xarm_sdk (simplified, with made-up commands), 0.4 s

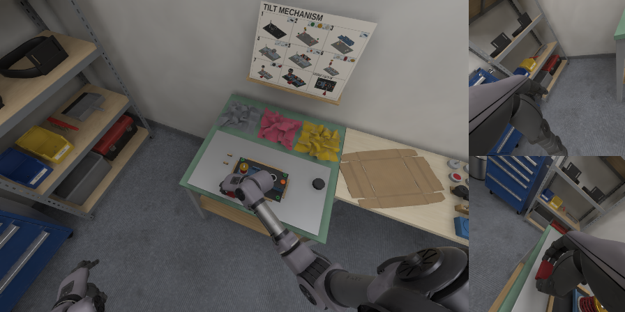R 462 -198 827, 1 0 -100, 85 52 0, 34, tips 14 23 124, 23 71 125, 5 72 125, -11 40 58, -27 39 53. L 456 339 889, 0 0 -100, -100 0 0, 96, tips 15 12 123, 26 -105 124, 5 -106 125, -16 -106 122, -40 -102 103. Base. Head -36 60. Camera 214 -39 1668, 41 -29 -87, -58 -81 0
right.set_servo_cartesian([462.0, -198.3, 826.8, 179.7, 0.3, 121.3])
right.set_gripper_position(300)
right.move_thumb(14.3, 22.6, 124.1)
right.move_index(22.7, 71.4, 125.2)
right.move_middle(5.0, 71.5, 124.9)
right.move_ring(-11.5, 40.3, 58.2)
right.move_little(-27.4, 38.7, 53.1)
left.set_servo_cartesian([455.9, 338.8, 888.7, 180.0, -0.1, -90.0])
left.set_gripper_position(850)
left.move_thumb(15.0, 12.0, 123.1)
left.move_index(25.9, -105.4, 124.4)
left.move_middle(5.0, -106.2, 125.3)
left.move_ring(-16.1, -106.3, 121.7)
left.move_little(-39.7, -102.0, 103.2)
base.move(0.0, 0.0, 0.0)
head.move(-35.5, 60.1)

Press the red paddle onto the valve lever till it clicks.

right.set_servo_cartesian([374.4, -231.7, 839.0, 179.9, 0.1, 121.4])
right.set_gripper_position(170)
right.move_thumb(18.7, 57.1, 111.4)
right.move_index(21.7, 53.7, 120.3)
right.move_middle(5.0, 54.9, 119.0)
right.move_ring(-11.4, 41.1, 56.7)
right.move_little(-27.4, 39.9, 51.5)
left.set_servo_cartesian([455.7, 338.6, 888.6, 180.0, 0.0, -90.0])
base.move(0.1, 0.1, 0.0)
head.move(-35.4, 60.1)
